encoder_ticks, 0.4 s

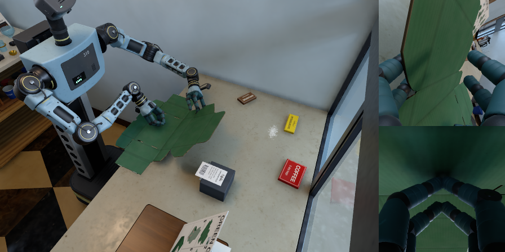R joints 46 2 -83 97 4 -96 -7, 447 89 28, 68 1 -74, 0 100 1, 0, tips 18 -4 130, 19 6 129, -19 5 130, -19 -5 130. L joints 27 45 -30 80 124 -44 70, 602 191 101, 53 -82 -22, -32 -44 84, 60, tips 19 38 131, 19 -38 131, -19 -42 131, -19 38 131. Torso joints 722. Base. Camera 1007 -689 1024, -31 61 -73, 89 46 0
2572,2066,1108,3153,2090,960,1970,0,18,-4,130,19,6,129,-19,5,130,-19,-5,130,2353,2560,1705,2963,3459,1543,2846,60,19,38,131,19,-38,131,-19,-42,131,-19,38,131,722,0,0,2048

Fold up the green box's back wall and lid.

2568,2066,1102,3140,2092,969,1970,0,19,8,125,19,-11,121,-19,-11,121,-19,13,121,2029,2489,1982,3167,3573,1527,2401,60,19,37,131,19,-37,131,-19,-33,131,-19,37,131,721,0,0,2048
